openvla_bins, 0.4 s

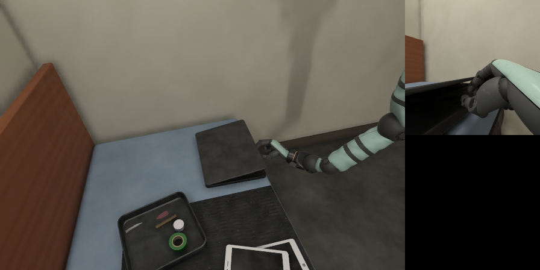R 254 82 1109, -82 33 47, -27 -94 19, 11, tips 26 38 121, 22 61 124, 5 67 125, -11 40 66, -27 38 59. Base. Camera 828, -9 -76 -65

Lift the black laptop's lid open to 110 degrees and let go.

126 128 130 154 137 111 169 122 114 126 129 137 127 128 132 128 128 128 128 128 128 128 128 128 128
